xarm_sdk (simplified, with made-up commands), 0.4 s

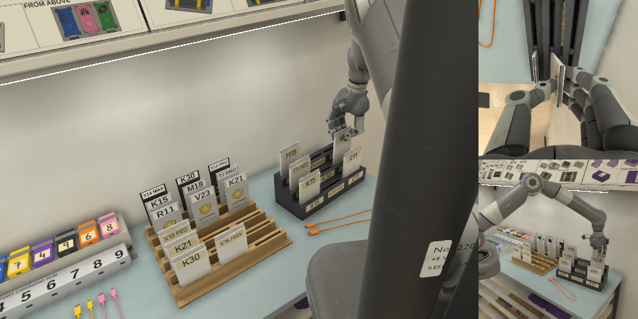R 747 -97 201, 15 10 -98, 82 54 19, 1, tips 0 -13 175, 30 11 177, 0 11 178, -30 11 178. Camera -204 263 735, 85 2 -53, -5 -99 -11
arm.set_servo_cartesian([747.4, -97.4, 201.3, 169.2, -0.2, 123.1])
arm.set_gripper_position(7)
arm.move_thumb(0.0, -13.2, 175.4)
arm.move_index(30.3, 11.5, 177.4)
arm.move_middle(0.0, 11.3, 177.7)
arm.move_ring(-30.3, 11.3, 177.6)

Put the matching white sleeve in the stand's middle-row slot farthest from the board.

arm.set_servo_cartesian([747.4, -97.7, 173.5, 169.1, -0.1, 123.0])
arm.set_gripper_position(0)
arm.move_thumb(0.0, 8.5, 164.8)
arm.move_index(30.3, 1.9, 173.2)
arm.move_middle(0.0, 0.0, 173.1)
arm.move_ring(-30.3, 0.3, 173.1)
